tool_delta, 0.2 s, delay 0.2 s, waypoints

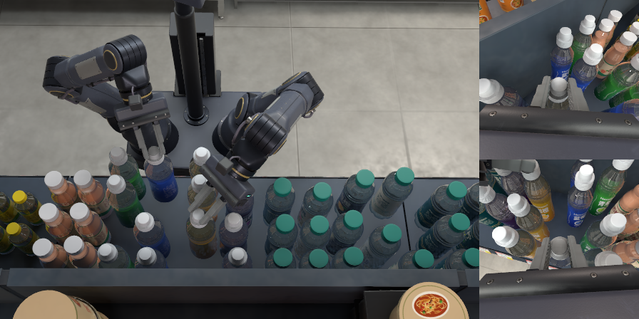R -179 1055 535, 20 77 -61, -95 0 -32, 26. L -70 1056 387, -61 59 -54, -66 0 75, 27. Base. Camera 2553, 1 90 44, 100 -1 0

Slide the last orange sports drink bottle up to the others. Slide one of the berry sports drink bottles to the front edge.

R492500501500500499474 L490509495476500517475 B500499499
